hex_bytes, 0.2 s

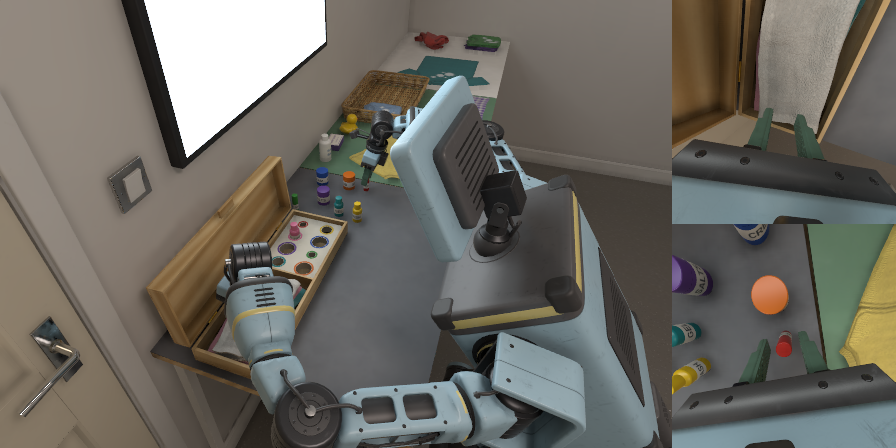R 90 848 1252, -20 98 7, 35 1 94, 41. L -217 783 607, -23 97 9, 91 25 -33, 31. Base. Camera 899, -1 64 77, 100 2 0

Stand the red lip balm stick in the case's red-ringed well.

7F580283E800800800A1B800800800800800800B84800800800
